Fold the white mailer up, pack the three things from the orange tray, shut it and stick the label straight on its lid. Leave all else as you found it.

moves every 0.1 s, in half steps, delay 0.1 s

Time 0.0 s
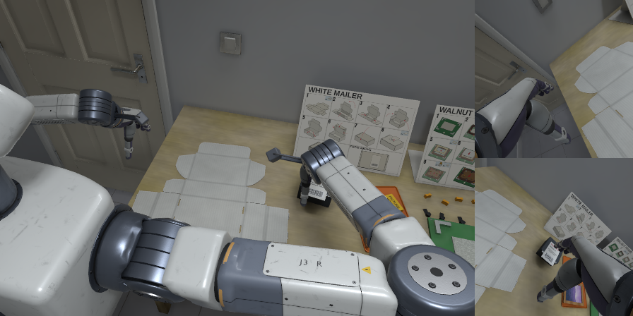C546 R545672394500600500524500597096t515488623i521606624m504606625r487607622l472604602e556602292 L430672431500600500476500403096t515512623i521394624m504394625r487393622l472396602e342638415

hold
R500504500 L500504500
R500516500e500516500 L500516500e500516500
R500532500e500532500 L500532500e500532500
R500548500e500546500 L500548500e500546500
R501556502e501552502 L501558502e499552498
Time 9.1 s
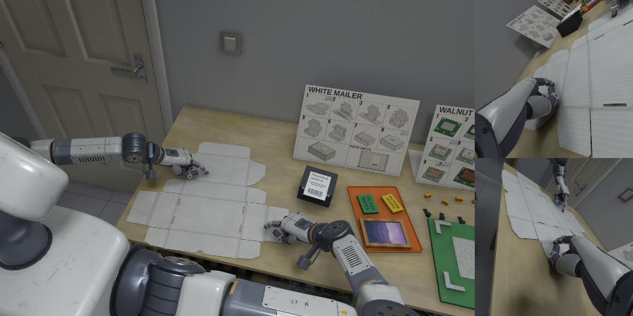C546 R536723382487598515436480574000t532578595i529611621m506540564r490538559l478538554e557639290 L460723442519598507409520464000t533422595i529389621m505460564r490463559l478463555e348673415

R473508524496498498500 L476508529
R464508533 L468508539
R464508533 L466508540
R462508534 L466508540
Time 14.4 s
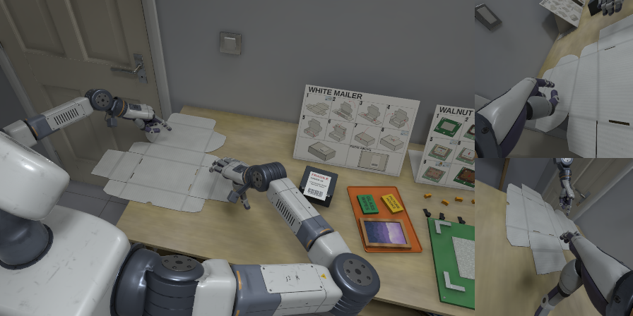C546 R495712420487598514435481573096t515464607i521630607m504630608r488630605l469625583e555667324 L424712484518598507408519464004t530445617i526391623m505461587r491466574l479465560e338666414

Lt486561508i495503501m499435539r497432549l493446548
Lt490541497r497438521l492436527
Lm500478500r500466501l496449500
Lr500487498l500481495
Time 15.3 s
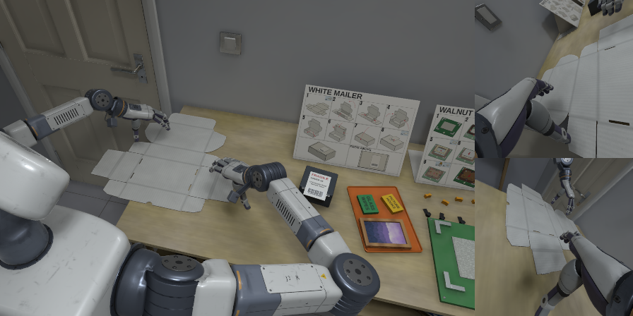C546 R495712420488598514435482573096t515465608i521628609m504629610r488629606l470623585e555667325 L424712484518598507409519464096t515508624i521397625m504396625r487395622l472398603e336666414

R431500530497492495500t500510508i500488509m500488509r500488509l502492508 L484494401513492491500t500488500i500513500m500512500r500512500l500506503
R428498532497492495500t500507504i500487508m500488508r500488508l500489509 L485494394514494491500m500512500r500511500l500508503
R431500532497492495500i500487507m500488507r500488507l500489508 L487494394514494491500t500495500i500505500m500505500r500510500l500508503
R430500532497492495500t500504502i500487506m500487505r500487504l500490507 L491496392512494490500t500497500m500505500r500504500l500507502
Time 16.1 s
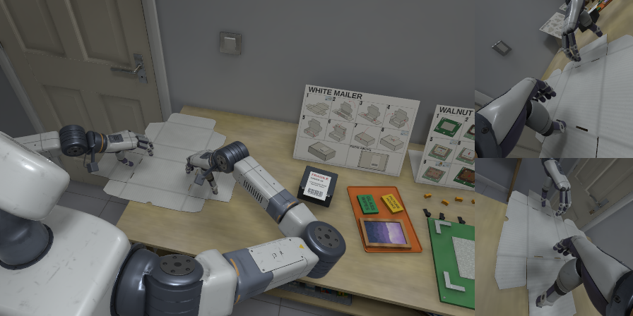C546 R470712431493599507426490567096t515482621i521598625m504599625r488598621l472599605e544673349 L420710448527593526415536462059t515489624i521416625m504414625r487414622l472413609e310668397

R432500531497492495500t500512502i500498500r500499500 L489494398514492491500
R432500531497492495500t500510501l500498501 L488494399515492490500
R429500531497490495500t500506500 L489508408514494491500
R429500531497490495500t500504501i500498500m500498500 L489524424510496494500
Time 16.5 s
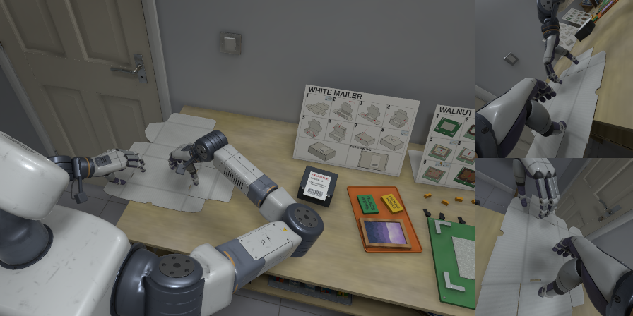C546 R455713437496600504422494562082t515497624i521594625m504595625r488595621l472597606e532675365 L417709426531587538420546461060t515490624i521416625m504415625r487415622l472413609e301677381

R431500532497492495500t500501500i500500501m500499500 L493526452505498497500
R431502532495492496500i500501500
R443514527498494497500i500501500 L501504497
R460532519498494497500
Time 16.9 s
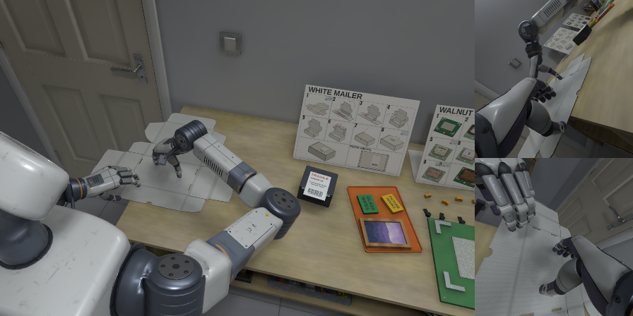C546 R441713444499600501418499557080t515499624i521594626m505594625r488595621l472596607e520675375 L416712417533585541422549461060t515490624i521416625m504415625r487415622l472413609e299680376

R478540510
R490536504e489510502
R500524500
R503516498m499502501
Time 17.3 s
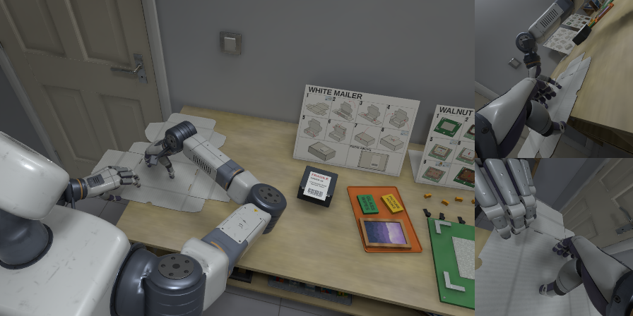C546 R437718446500600501417500556080t515499624i521595625m504593625r488595621l472596607e516676376 L416712417533585541421549462060t515490624i521416625m504415625r487415622l472413609e299680376

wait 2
Rm500503501
hold
Rm500504501
L500502504
hold
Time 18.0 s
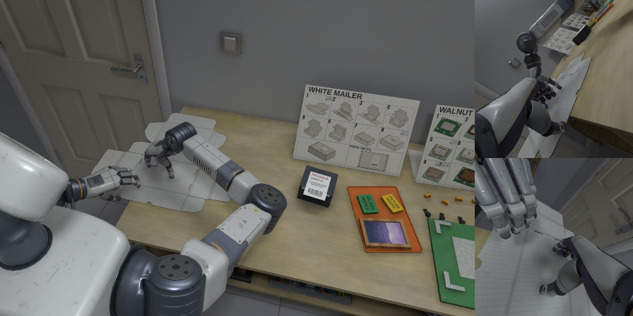C546 R437718445500600501417499556080t515499624i521595625m504593625r488595621l472596607e516676376 L416712417533585541421549462060t515490624i521416625m504415625r487415622l472413609e299680376

Rt500500501m499505502
L499502503
hold
Rm499506501
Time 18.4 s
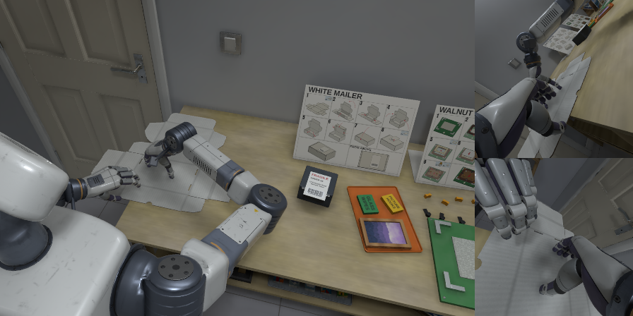C546 R437718445500600502417499556079t515500625i521595625m504593626r488595621l472596607e517676376 L416712417533585541421549462060t515490624i521416625m504415625r487415622l472413609e299680377

R503520501t501500500i500499500m500502500 L501510502
R503522501t500505501i500496501m500500499 L503528501
R503524501t500509501i500495501m500499500 L506544506
Rt500509500 L506542517
L507526526
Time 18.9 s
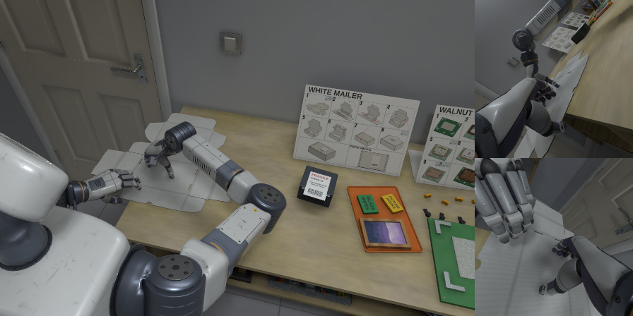C546 R437718446500600501417499556078t515499625i521593626m504592625r488595621l472596607e516676377 L417718418533585541421549462060t515490624i521416625m504415625r487415622l472413609e301684375

Rt500510500i500496500 L506500525
Rt500508501 L506478520
Rt500506501i500498500m500501501 L504458517
Rt500504500m500501500 L504450521t498498500
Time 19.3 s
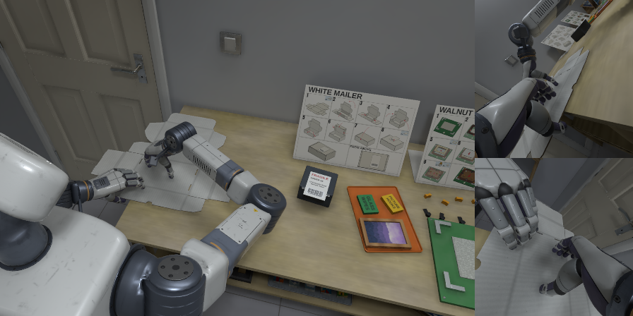C546 R437718446500600501417499556076t515500625i521592626m504592625r488595621l472596607e516676377 L418718421533585541421549462062t517492624i521416625m504415625r487415622l472413609e302683377

Rt500503500i500501500m500502500 L508446531e505468535
R505524497t500501500 L508452538499496498500t495494500
L505462542494486494500t495492500
L502474544489476490500t494491500
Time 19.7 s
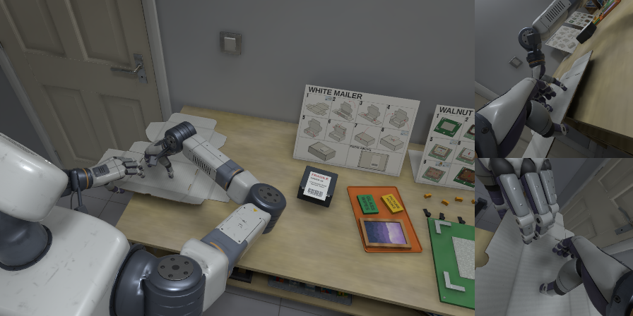C546 R437718446500600501417499556076t515502624i520593626m504593625r488595621l472596607e516676377 L419708427533585541423549459066t518496624i521416625m504415625r487415622l472413609e303679383

Rt500499500i501501500 L499482543487468487500t494490500
L499486543486464485500t494489500
L498490542484462486500t494489500
L499492543486462490500t495489500
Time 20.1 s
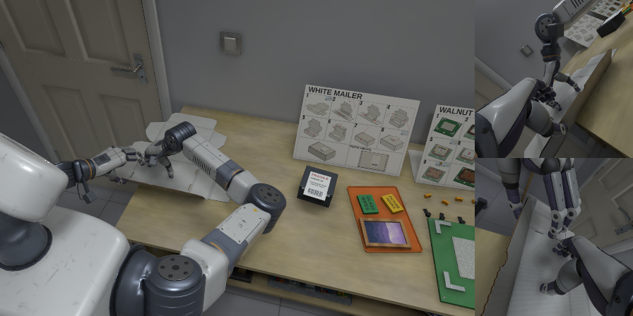C546 R437718446500600501417500556076t515502625i520593626m504593625r488595621l472596607e516676377 L419705433532586540436550442064t516495624i521416625m504415625r487415622l472413609e306683384

L499498543489460498500t495489499
L501502542490460504500e557532530
L502504544490460506500
Rt500498500 L503506546492466505500
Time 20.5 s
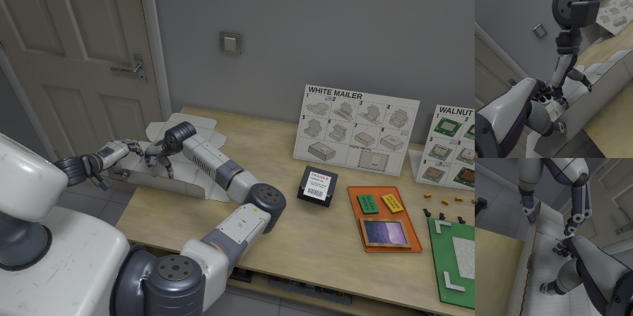C546 R437718446500600501417500556076t515502625i520593626m504593625r488595621l472596607e516676377 L419704439524589539455546424060t514490624i521416625m504415625r487415622l472413609e315690388

L504512547496478505500t497492500
L505514542
L501510528
L496500505
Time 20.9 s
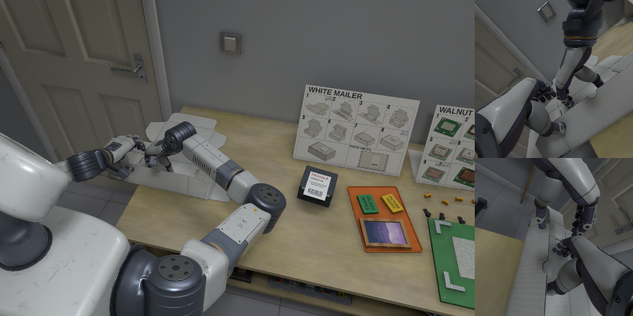C546 R437718446500600501417500556076t515502625i521593626m504593625r488595621l472596607e516676377 L419706446516591539466542416061t514491624i521416625m504415625r487415622l472413609e324693392

L489488476
L485484450
L483486435t498494499e478500483
L481486434t499496499e479498485
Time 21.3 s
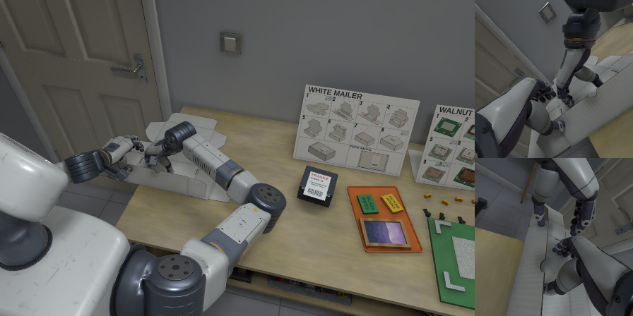C546 R437718446500600501417500556076t515502625i521593626m504593625r488595621l472596607e516676377 L418704442516591539466542416057t513487625i521416625m504415625r487415622l472413609e322693391

L484470437t500498499e487494494
L488460451t501501500
L493470471t502505500
Lt502507501
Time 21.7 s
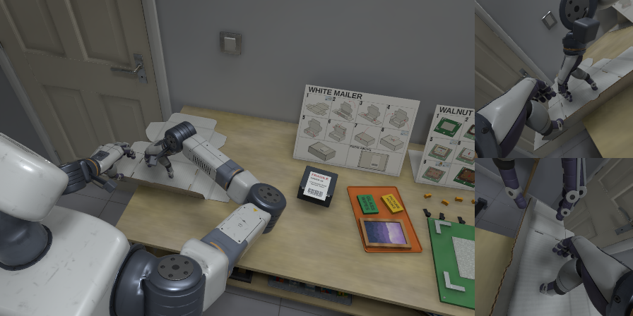C546 R437718446500600501417500556076t515502625i521593626m504593625r488595621l472596607e516676377 L415699430516590540466543416053t513484624i521416625m504415625r487415622l472413609e320692389

hold
hold
L494500525486498492500t501501500
L487498544473498484500
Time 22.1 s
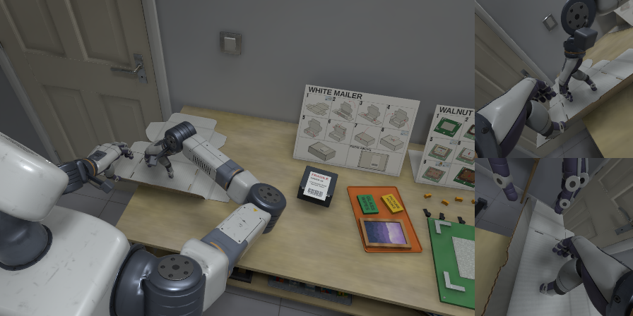C546 R437718446500600501417500556076t515502625i521593626m504593625r488595621l472596607e516676377 L415697429515591539466542416060t514490625i521416625m504415625r487415622l472413609e320692390

L482494557465498479500
L482494557464498478500
L484494557464498478500
L484498557463498479500
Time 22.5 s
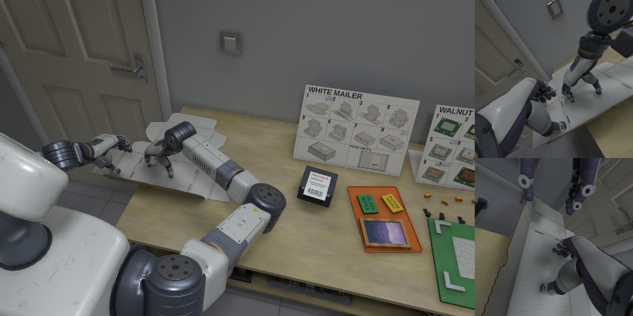C546 R437718446500600501417500556077t515502625i521593626m504593625r488595621l472596607e516676377 L412696437526594521472528408060t515491624i521416625m504415625r487415622l472413609e315687390

L486500561463498479500
L488504560464496478500r500502500l500502500
L490508559468492475500t500495500i500503500m500501500
L492512558472488475500t500498500i500502500m500503500
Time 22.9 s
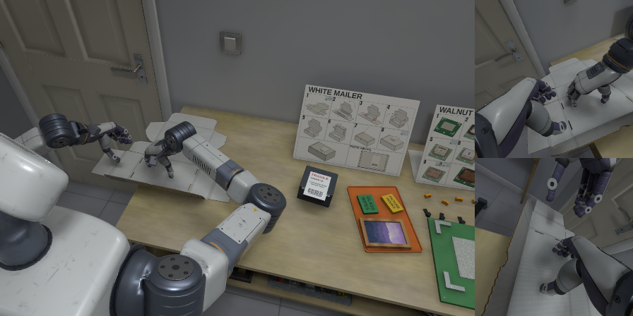C546 R437718446500600501417500556077t515502625i521593626m504593625r488595621l472596607e516676377 L410696448542591496477506403060t515490624i521416625m504415625r487416622l472414609e314684391

L494516558474484474500t500494500i500503500m500502500
L496520557474482474500t500501500i501500500e512510504
L495522560473482472500
L496524562473482472500
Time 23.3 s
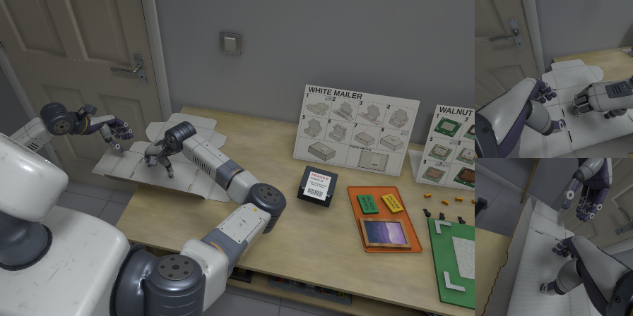C546 R437718446500600501417500556077t515502625i521593626m504593625r488595621l472596607e516676377 L409698458556582486485493401054t515486624i521418625m504417625r487416622l472415609e316686392

L498524560476482473500
L500526559474482474500
L498524560474482474500
L498526560474482474500
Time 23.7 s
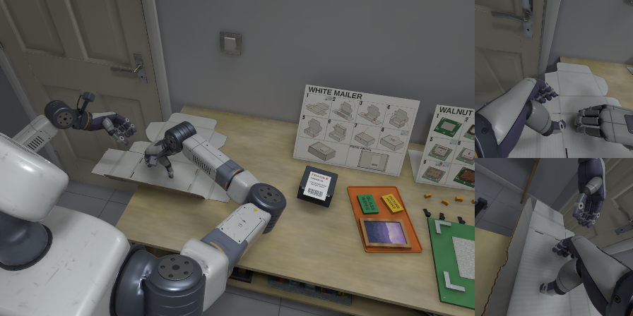C546 R437718446500600501417500556077t515502625i521593626m504593625r488595621l472596607e516676377 L409702470574564480495475403056t515489624i521418625m504417625r487417622l472415609e323690394

L497524559474482474500
L499524558474482474500
L500526559474482474500
L502526558474482474500
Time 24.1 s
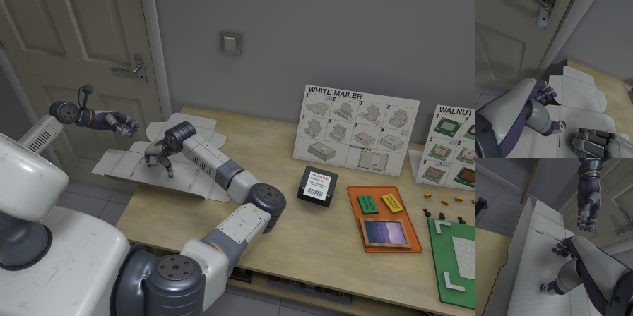C546 R437718446500600501417500556077t515502625i521593626m504593625r488595621l472596607e516676377 L409706481586546479500459409056t515489624i521418625m504417625r487417622l472415609e331692397

L500526557474482474500
L501524554475482476500
L499518536485488484500
L501508516493494493500
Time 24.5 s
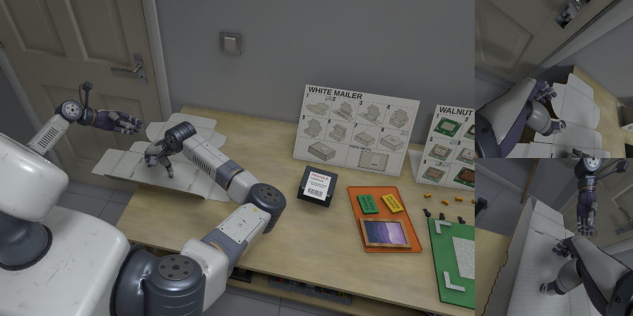C546 R437718446500600501417500556077t515502625i521593626m504593625r488595621l472596607e516676377 L409709491594529483501445417056t515489624i521418625m504417625r487417622l472415609e337693400

hold
L501502502
L499504503
hold
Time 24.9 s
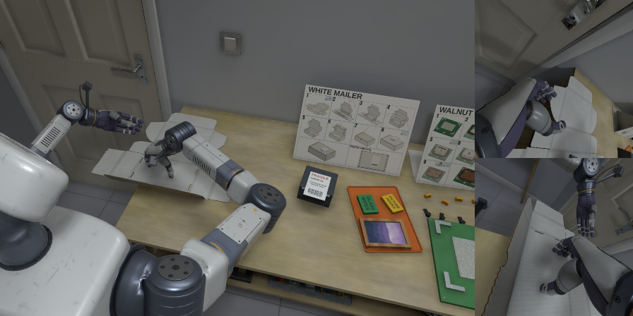C546 R437718446500600501417500556077t515502625i521593626m504593625r488595621l472596607e516676377 L410709493596525484502442418056t515489624i521418625m504417625r487417622l472415609e339693401

L500516504
L502540506
R503526498 L504560507500502500500
L506566506
L520550502
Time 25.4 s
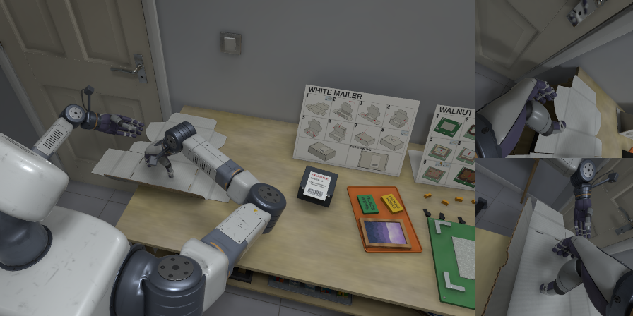C546 R437718446500600501417500556077t515501625i521593626m504593625r488595621l472596607e516676377 L410716493595525484501443418056t515489624i522418625m504417625r487417622l472415609e341694401

L542530495
L561512487
L562498486
L548480490
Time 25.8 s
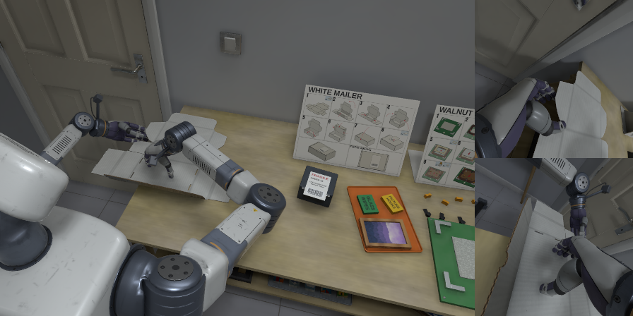C546 R437718446500600501417499556077t515501625i521593626m504592625r488595621l472596607e516676377 L417722492595525484501443418056t515489624i522418625m504417625r487417622l472415609e346696400

L528454496
L512434497505506504500i499500500e481478512
R504526495 L505426492514514510500
L500426486523522514500i500501500
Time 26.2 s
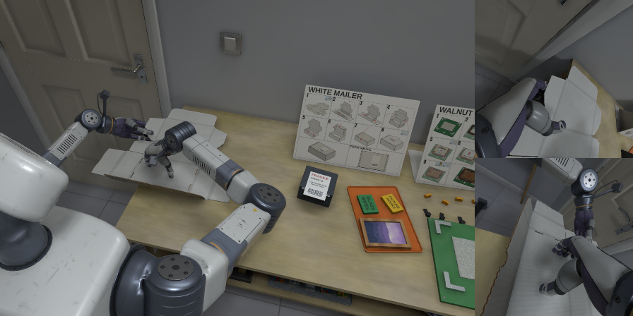C546 R437718446500600501417499556077t516501625i521592626m504592625r488595621l472596607e516676377 L423715490595526483501443418057t515489624i521417625m504417625r487417622l472415609e346696401

L497428481526526514500i501502500
L494430473530528514500
L490438466531530511500
L489446460531532508500i502503501
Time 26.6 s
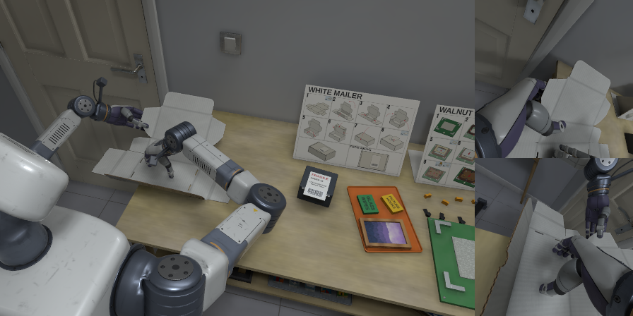C546 R437718446500600501417499556077t515501624i520592626m504592625r488595621l472596607e516676377 L422701486589539475493457410057t515489624i520416625m504417625r487417622l472415609e341691403

L487448456531532508500
L484454449533532507500i502504500
L481460436533530507500i502504500
L478468424533530507500
